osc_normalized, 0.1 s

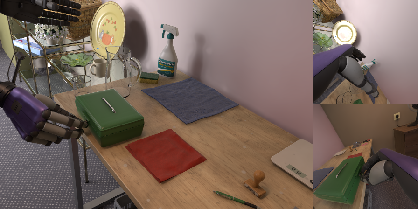R 770 57 33, 83 10 -55, 17 -98 7, 10, tips 26 64 218, 42 100 220, 11 100 219, -17 70 115, -37 69 104. L 757 433 357, 88 -46 -11, -43 -88 21, 168, tips 26 18 216, 37 -182 218, 7 -183 219, -22 -184 213, -49 -181 180. Camera 777 -761 610, 28 81 -51, 96 -28 8

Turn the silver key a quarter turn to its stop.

[0.000, 0.000, 0.000, 0.000, 0.000, 0.000, 0.99, 0.001, 0.014, 0.000, 0.000, -0.026, 0.000, 0.000, -0.017, 0.000, 0.000, 0.000, 0.000, 0.000, 0.000, 0.000, 0.000, 0.000, 0.000, 0.000, 0.000, 0.000, -1.00, 0.000, 0.000, 0.000, 0.000, 0.000, 0.000, 0.000, 0.000, 0.000, 0.000, 0.000, 0.000, 0.000, 0.000, 0.000]
